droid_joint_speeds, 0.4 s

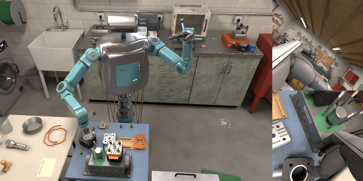R joints 26 52 -27 91 53 -81 15, 420 -391 887, -45 -2 -89, 89 5 -45, 40, tips 15 20 124, 21 74 126, 4 75 125. L joints 75 22 -4 108 56 -69 85, 512 151 1552, 27 -96 5, -92 -28 -27, 96, tips 15 12 123, 21 -106 124, 4 -106 125. Torso joints 392. Base. Camera 1383 -418 2015, -73 28 -62, 36 93 0

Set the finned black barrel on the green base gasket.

[-0.33, 0.11, 0.22, 0.25, -0.19, 0.10, 0.76, 0.59, 0.000, 0.000, 0.000, 0.000, 0.000, 0.000, 0.000, 0.000, 0.000, 0.00, 0.00, 0.00, 0.00, 0.00, 0.00, 0.00, 0.00, 0.000, 0.000, 0.000, 0.000, 0.000, 0.000, 0.000, 0.000, 0.000, 0.000, 0.000, 0.000, 0.000]
